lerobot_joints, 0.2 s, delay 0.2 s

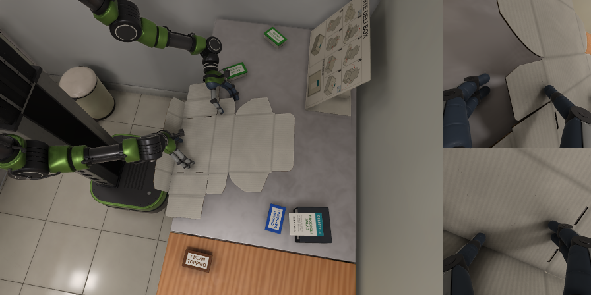R joints -20 -8 91 33 -71 60, 455 -45 17, 47 3 -88, 49 -84 23, 107, tips 0 -62 146, 12 59 147, -12 64 146. L joints 19 21 39 75 -92 11, 603 180 43, 58 -57 -58, -44 -82 37, 90, tips 0 55 146, 12 -53 147, -12 -53 147. Torso joints 844. Base. Camera 674 -381 1084, -6 33 -94, 99 14 -2
{"right_j1.pos": -19.5, "right_j2.pos": -7.5, "right_j3.pos": 90.5, "right_j4.pos": 33.4, "right_j5.pos": -70.6, "right_j6.pos": 59.8, "right_grip.pos": 85, "right_thumb_x.pos": 0.0, "right_thumb_y.pos": -62.2, "right_thumb_z.pos": 145.5, "right_index_x.pos": 11.5, "right_index_y.pos": 58.9, "right_index_z.pos": 147.4, "right_middle_x.pos": -11.5, "right_middle_y.pos": 64.2, "right_middle_z.pos": 146.4, "left_j1.pos": 18.8, "left_j2.pos": 21.3, "left_j3.pos": 38.8, "left_j4.pos": 74.7, "left_j5.pos": -91.9, "left_j6.pos": 11.2, "left_grip.pos": 72, "left_thumb_x.pos": 0.0, "left_thumb_y.pos": 54.5, "left_thumb_z.pos": 145.6, "left_index_x.pos": 11.5, "left_index_y.pos": -52.6, "left_index_z.pos": 146.7, "left_middle_x.pos": -11.5, "left_middle_y.pos": -52.9, "left_middle_z.pos": 146.8, "t1.pos": 844.2, "forward.pos": 0.0, "left.pos": 0.0, "turn_left.pos": 0.0}

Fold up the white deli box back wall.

{"right_j1.pos": -19.3, "right_j2.pos": -7.1, "right_j3.pos": 89.0, "right_j4.pos": 33.4, "right_j5.pos": -69.7, "right_j6.pos": 58.7, "right_grip.pos": 83, "right_thumb_x.pos": 0.0, "right_thumb_y.pos": -60.9, "right_thumb_z.pos": 145.7, "right_index_x.pos": 11.5, "right_index_y.pos": 60.0, "right_index_z.pos": 146.6, "right_middle_x.pos": -11.5, "right_middle_y.pos": 61.5, "right_middle_z.pos": 146.3, "left_j1.pos": 17.0, "left_j2.pos": 20.3, "left_j3.pos": 40.4, "left_j4.pos": 75.0, "left_j5.pos": -90.6, "left_j6.pos": 11.7, "left_grip.pos": 71, "left_thumb_x.pos": 0.0, "left_thumb_y.pos": 54.3, "left_thumb_z.pos": 145.8, "left_index_x.pos": 11.5, "left_index_y.pos": -52.5, "left_index_z.pos": 146.6, "left_middle_x.pos": -11.5, "left_middle_y.pos": -53.3, "left_middle_z.pos": 146.7, "t1.pos": 843.5, "forward.pos": 0.0, "left.pos": -0.1, "turn_left.pos": 0.0}
